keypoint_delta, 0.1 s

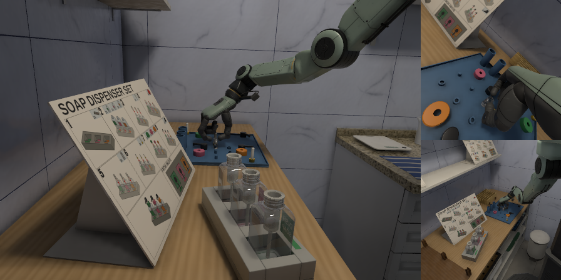R 27 311 1045, 0 100 0, -96 0 -29, 10, tips 22 36 129, 23 76 131, 8 52 89, -13 48 80. Base. Camera 341, 1 28 96, 100 -4 0

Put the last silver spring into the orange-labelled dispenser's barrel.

R500504500491501498510501504t500507500i501494500m500500500r500500500 B500500500
